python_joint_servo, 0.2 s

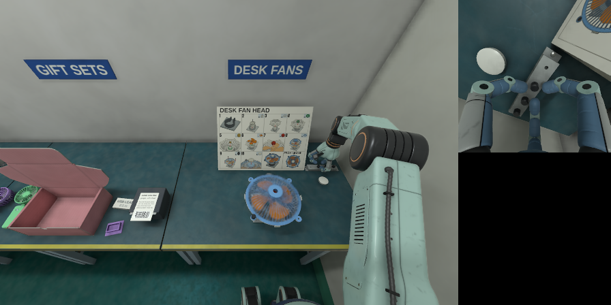R joints 22 55 60 4 57 -24, 582 -251 30, 0 0 -100, 100 -1 0, 26, tips 0 -21 133, 19 11 132, -18 11 132. Torso joints 261. Base. Camera 53 210 708, 67 0 -74, 0 -100 0
arm.servo_j([0.390, 0.968, 1.043, 0.063, 0.996, -0.412])
arm.gripper.move(0.026)
arm.move_thumb(0.000, -0.021, 0.133)
arm.move_index(0.019, 0.011, 0.132)
arm.move_middle(-0.018, 0.011, 0.132)
torso.move(0.261)
base.move(0.000, 0.000, 0.000)

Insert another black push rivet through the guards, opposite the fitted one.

arm.servo_j([0.389, 0.987, 1.041, 0.064, 0.979, -0.412])
